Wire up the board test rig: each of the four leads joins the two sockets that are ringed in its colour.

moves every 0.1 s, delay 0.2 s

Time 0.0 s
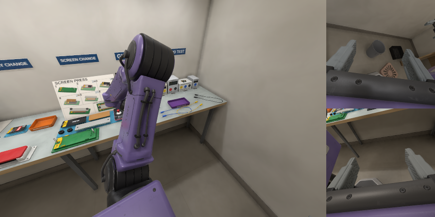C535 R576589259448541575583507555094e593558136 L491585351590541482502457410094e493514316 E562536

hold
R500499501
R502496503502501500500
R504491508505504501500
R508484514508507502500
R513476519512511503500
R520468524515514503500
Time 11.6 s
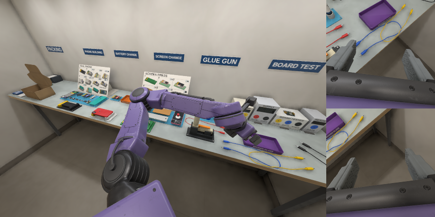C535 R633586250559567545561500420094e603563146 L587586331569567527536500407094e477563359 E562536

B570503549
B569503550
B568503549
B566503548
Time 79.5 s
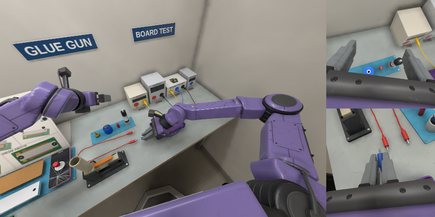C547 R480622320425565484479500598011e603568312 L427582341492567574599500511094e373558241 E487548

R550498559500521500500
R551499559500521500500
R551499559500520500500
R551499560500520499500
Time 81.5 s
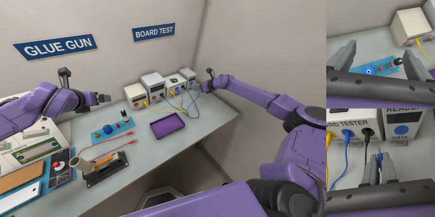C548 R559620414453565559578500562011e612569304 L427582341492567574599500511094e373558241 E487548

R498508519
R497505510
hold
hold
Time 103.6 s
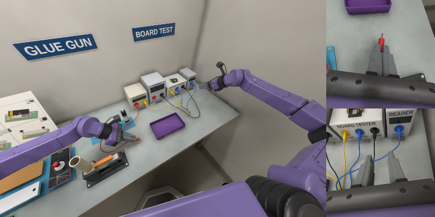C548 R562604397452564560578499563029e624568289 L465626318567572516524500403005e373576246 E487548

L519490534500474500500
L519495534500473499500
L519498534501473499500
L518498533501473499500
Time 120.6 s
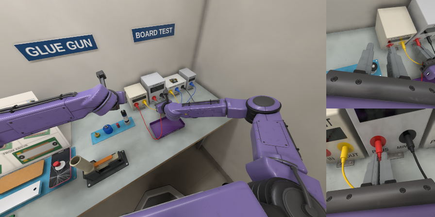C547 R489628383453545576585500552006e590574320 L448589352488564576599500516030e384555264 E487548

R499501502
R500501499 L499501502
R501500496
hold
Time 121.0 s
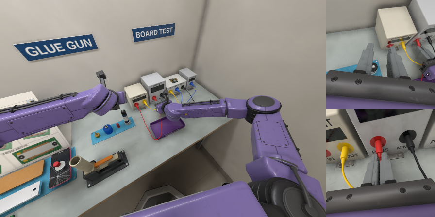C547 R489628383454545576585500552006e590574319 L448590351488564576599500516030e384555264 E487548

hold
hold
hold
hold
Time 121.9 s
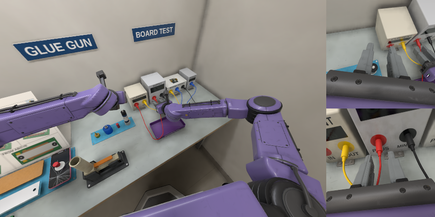C547 R489628382454545576585500552030e591574319 L448590351488564576599500516030e385555264 E487548

hold
hold
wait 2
R504491494
R508480488
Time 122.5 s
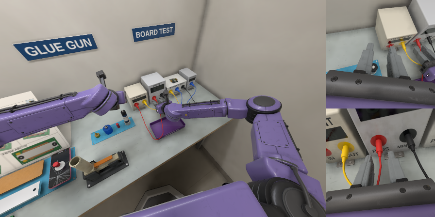C548 R489628382454545576585500552030e591574319 L448590351488564576599500516030e385555263 E487548

R517465479
R524455472500500500540
R533450469500500500540
R539449468500500500540
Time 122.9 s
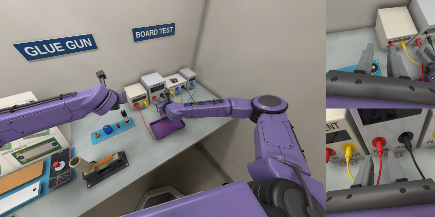C548 R493621378454545576585500552031e597570315 L448590351488564575599500516030e385555263 E487548

R541452469500500500523
R540455471
R533464476
R525473482
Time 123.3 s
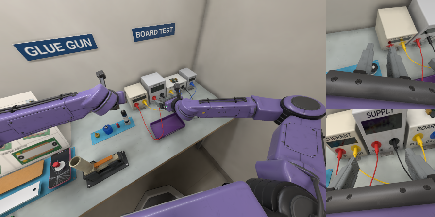C547 R505605368454545576585500552094e611564304 L448590351488564576599500516030e385555263 E487548

R515484490
R507492495
hold
hold
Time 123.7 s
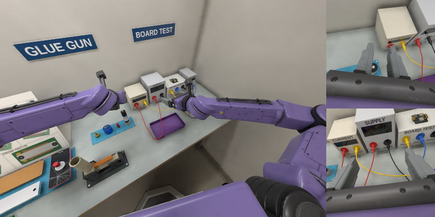C547 R512597363454545576585500552094e618564297 L448590351488564576599500516030e384555264 E487548

hold
hold
hold
hold
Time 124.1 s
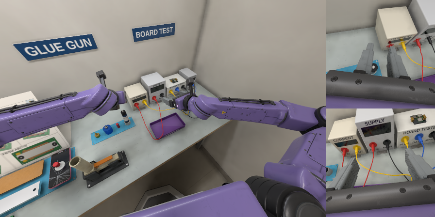C548 R513597362454545576585500552094e618564296 L448590351488564575599500516030e385555263 E487548

hold
hold
hold
hold
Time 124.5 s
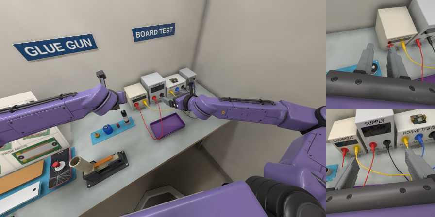C548 R513597362454545576585500552094e618564296 L448590351488564576599500516030e385555263 E487548

hold
hold
hold
hold
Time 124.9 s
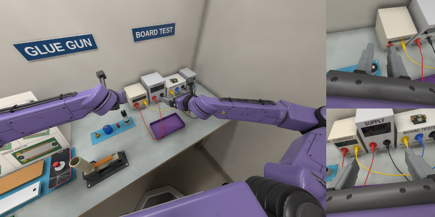C548 R513597362454545576585500552094e618564296 L448590351488564576599500516030e385555263 E487548

done
